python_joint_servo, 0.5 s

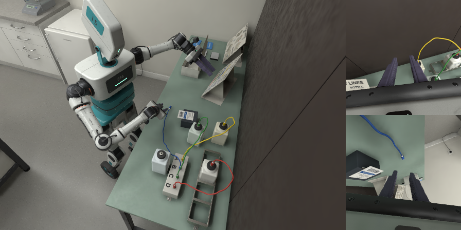R joints 62 17 -78 102 -91 50 -5, 340 177 149, -19 78 -60, -93 5 36, 36. L joints 101 64 -61 114 -119 91 52, 559 344 472, 83 14 -54, 17 -99 0, 36. Torso joints 386. Base. Camera 937 -607 1217, -36 54 -76, 80 60 5
right.servo_j([1.080, 0.303, -1.362, 1.778, -1.581, 0.867, -0.090])
right.gripper.move(0.036)
left.servo_j([1.756, 1.112, -1.072, 1.998, -2.072, 1.591, 0.914])
left.gripper.move(0.036)
torso.move(0.386)
base.move(0.000, 0.000, 0.000)

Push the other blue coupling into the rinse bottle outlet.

right.servo_j([1.020, 0.019, -1.566, 1.601, -1.989, 0.718, -0.153])
left.servo_j([1.756, 1.112, -1.072, 1.999, -2.072, 1.590, 0.915])
